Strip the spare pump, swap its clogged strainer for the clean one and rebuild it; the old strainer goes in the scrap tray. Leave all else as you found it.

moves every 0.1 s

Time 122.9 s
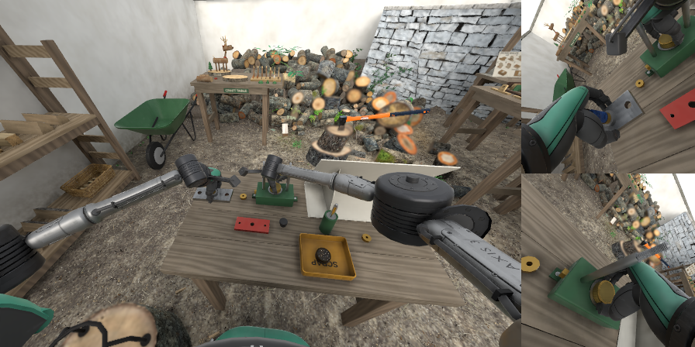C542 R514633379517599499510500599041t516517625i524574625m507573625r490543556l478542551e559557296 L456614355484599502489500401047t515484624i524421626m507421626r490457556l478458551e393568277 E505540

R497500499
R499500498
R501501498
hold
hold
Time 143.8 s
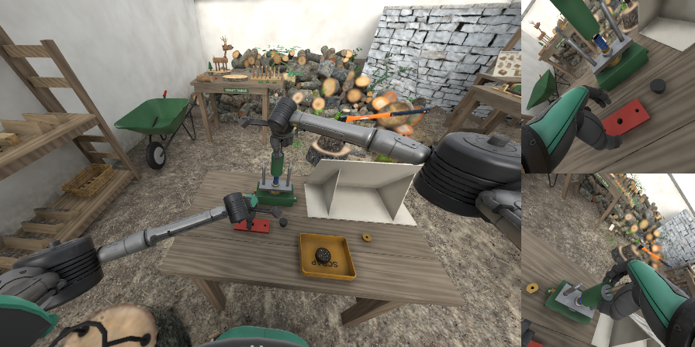C542 R513592379506600500511500599037t515520625i524572626m505572626r490543556l478542551e572540297 L490636344500600500487500401066t515494624i524413626m507412626r490460566l479461560e410582280 E505540

hold
hold
R499516498
R497533497
R498535496
R499519499
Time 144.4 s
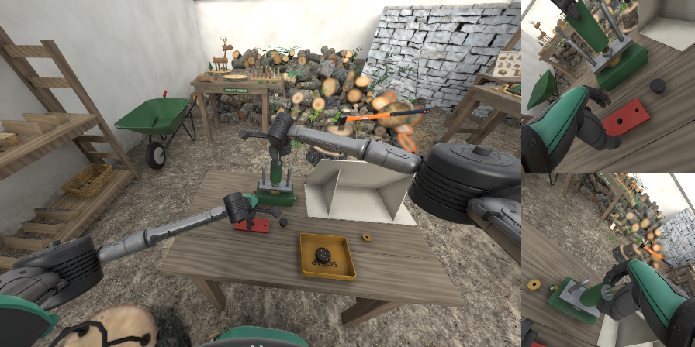C542 R512602378506600499511500599037t515520625i524572626m505572626r490543556l478542551e571544296 L490636344500600500487500401066t515494624i524413626m507412626r490460566l479461560e410582280 E505540

R500508499
R499505499
R499504499
R500504499
hold
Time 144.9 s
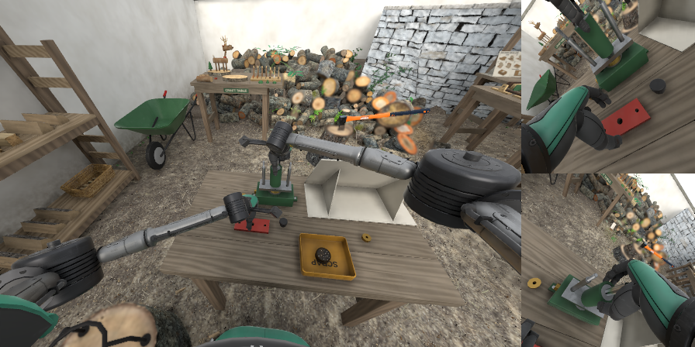C542 R512607378506600500511500599037t515520625i524572626m505572626r490543556l478542551e570546296 L490636344500600500487500401066t515494624i524413626m507412626r490460566l479461560e410582280 E505540

hold
hold
hold
hold
R500499499 L500514499500500499500
R500503500t501527492i498486496m501486495 L500527499
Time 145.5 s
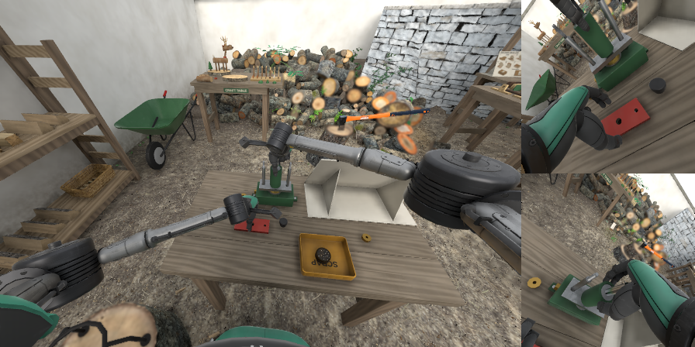C542 R512607378506600500511500599037t515520625i524572626m505572626r490543556l478542551e571546296 L490639344500600500487500401066t515494624i524413626m507412626r490460566l479461560e410583280 E505540

Rt500509499i499495499m500495499 L499531498
R499500499t500499500i500501500m500501500 L500522498
Rt501499500i500502500 L500511499
Rt501499500i500502500m500502500
Rt501498500i500502500m500502500
Rt500494500i500505500m500505500r500499501l500499501 Lt500496500i500502500m500503500
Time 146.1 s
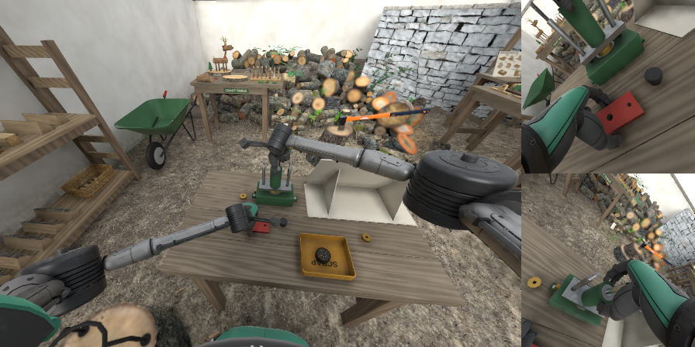C542 R512608378506600500511499599043t515517625i523575626m505576626r490543556l478542551e570547296 L490647344500600500487500401066t515494624i524413626m507413625r490460566l479461560e412585278 E505540

Rt500491500i500510500m500511499r500500503l500500503 Lt500491500i500507500m500509500
Rr500498506l500499503 Lt500487500i500511500m500512500
Rt500496500i500505500m501504500r500499504l501497504 Lt500488500i500511500m500512500
Rr500497504l501498505 Lt500498500i500500499m499501499
Rt500501500m501498500r500498504l500500503 L500501499t501484498i499506499m499507498r500500498l500500498
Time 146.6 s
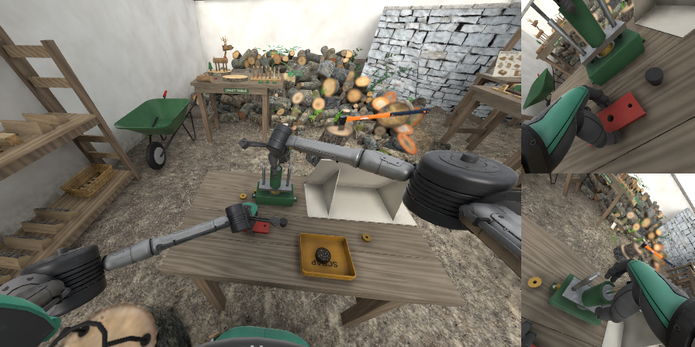C542 R512608378506600500511500599060t515509625i523584626m506585626r490541562l478539556e570547296 L490647344500600500487501401050t515486625i524420626m507420626r490460566l479461560e412585278 E505540

Rl500501503 Lt503466491i498515497m499515495r500500497
Rl501500502 Lt505454484i498523496m499523493l501500497
Rr500501501l501500501 Lt505456484r500500497l501499497
Rr500501501l501500501 Lt505454482i498527494m499526492r500500497
Rr500501501 L500500500r500500497l501500498
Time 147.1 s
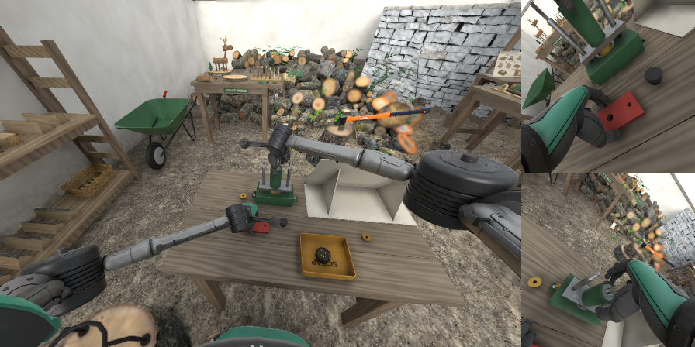C542 R512608378506600500511500599059t515510625i523584626m506584625r490540565l479540559e570547296 L490647344500600500487500401047t515482624i524420625m506420625r490460562l479460556e412585278 E505540

Lr500500497l500500498
R500497500 Ll500500498
R500484500 Lt504454482i498526494r500499497l500500498
R500469500
R500460500 Ll500499498
R500460500
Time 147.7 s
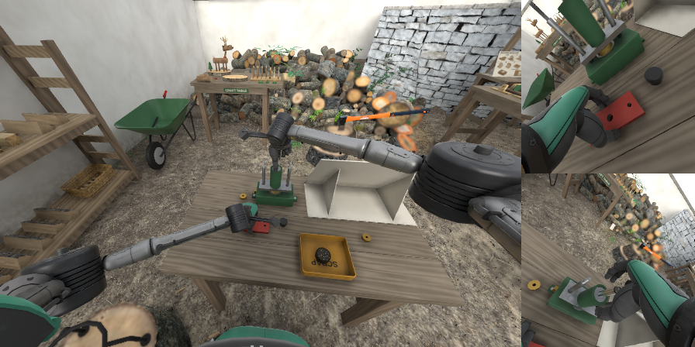C542 R512598378506600500511499599059t515510625i523584626m506584625r490540566l479540560e572542297 L490647344500600500487500401047t515483624i524420625m506420625r491459558l479460553e412585278 E505540

R500462499 Lr499499499
R500466499
R500476500
R500488500 Lr500499499l500499499
hold
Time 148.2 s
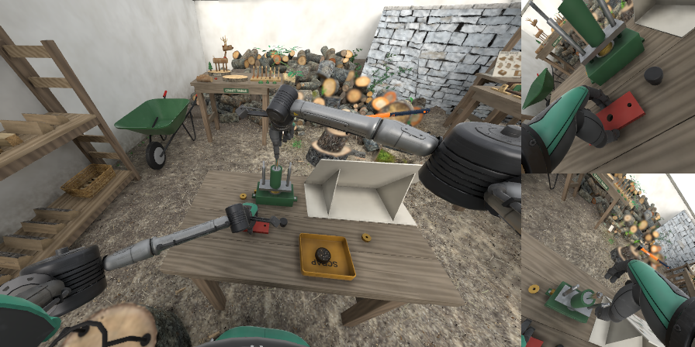C542 R512585378506600500511499599059t515510625i523584626m506584625r490540566l479540560e572536297 L490647344500600500487500401047t515483624i524420625m506420625r490459557l479459552e412585278 E505540

R500498500
hold
hold
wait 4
R500501500
hold
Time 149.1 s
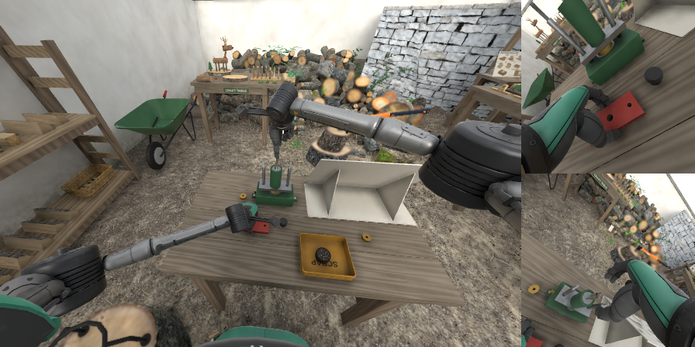C542 R512584378506600500511500599059t515510625i523584626m506584625r490540566l479540560e572536297 L490647344500600500487500401047t515483624i524420625m506420625r490458556l478458551e412585278 E505540

hold
hold
R516485491t500502500i500498500m500497500
R532471481500500501500t500504500i500496500m500495500
R544465474i500495500
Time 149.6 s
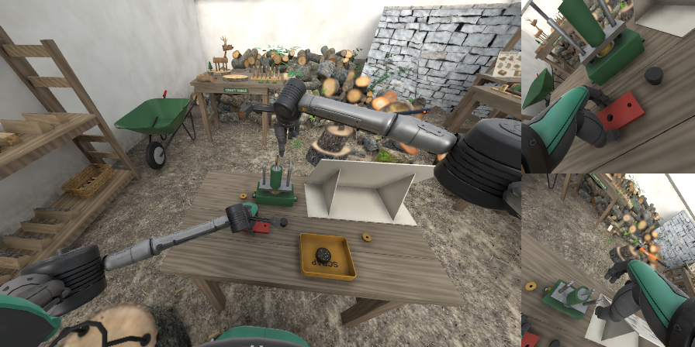C542 R516581376506600500511499599057t515511625i523583626m506582625r490540566l479540560e580534295 L490647344501600500487500401047t515483624i524420625m506420625r490458556l478458551e412585278 E505540

R546471472t500504500i500495500m500495500
R548479471499499501500t500504500i500495500m500496500
R550486470t500504500 L500498500
R551493469499500501500t500500499i500499500m500499500 L500488500
R552495468500500501500t501512498i500494499m500494499r500500499l500500499 L500475500e494491506
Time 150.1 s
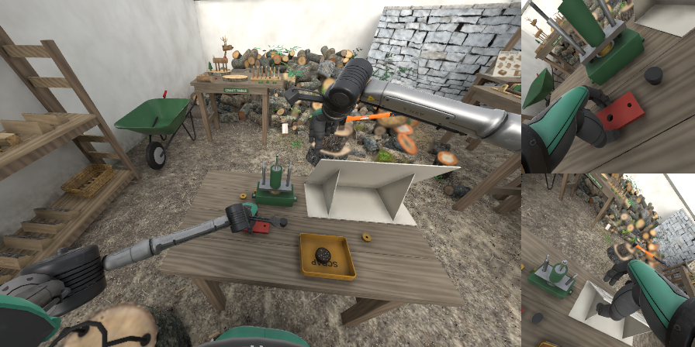C542 R539570362504600500510499599045t515516625i523576626m506576625r490540566l479540560e603531281 L490647344500600500487500401047t515483624i524420625m506420625r490458556l478458551e412585278 E505540

R552498467t500502500i500499500m500499500r500500501l500499500 L502456504
R552500467499500501500t501511499i500494499m500495499r500500499l500500499 L504444506
R551505468499500501500t500496501i500502501m500503501r500500501l500500501 L507439510
R550511469i500502500 L509441513
R547522472499500501500 L510443515e510484521
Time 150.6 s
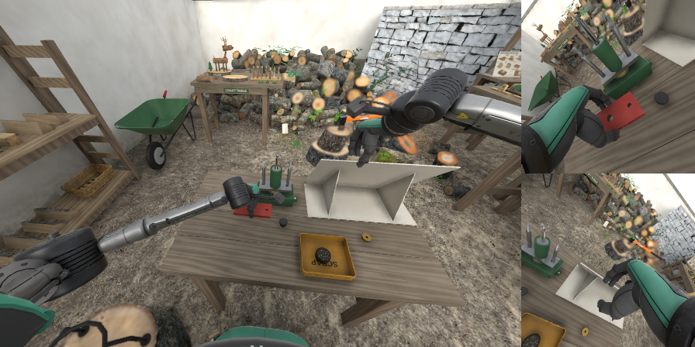C542 R567571345502600500510499599038t515521624i524574626m506574625r490540566l478539560e620533256 L492622347500600500487500401047t515483625i524421625m506421625r490458556l478458551e412579284 E505540

R542532475m500501500 L510443515e512482522
R534542479500500501500 L510443515e514481522
R526549483 L510444515e515481522
R520554487 L510444515e517480522
R516556490 L511445516e519479521
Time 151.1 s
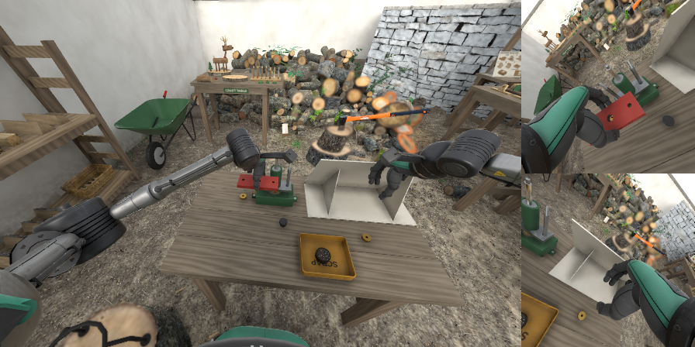C542 R583592335500600500510500599042t515519625i524575625m506575625r490540567l478539560e626537238 L497595355501600500487500401047t515483625i524421625m506421625r490458556l478458551e419570295 E505540

R515557492 L513447519e523476521
R514557492 L516452523e527475520
R514557491 L522468531e532478518
R513555491 L526486537500499500500e536482515
R512549492 L525504535e533489509
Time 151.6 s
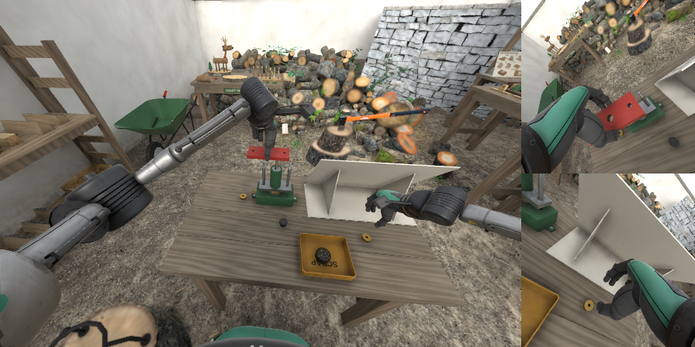C542 R590621331500600500510500599042t515519625i524575625m506575625r490540567l478539560e626541237 L506577368501600499487499401047t515483625i524421625m506421625r490458556l478458551e433559305 E505540

R510540494 L520512528501498500500e526494505
R507528495500500500500 L513513519
R504518496 L508508513
R502509498 L504503507
R501505498 L503501504
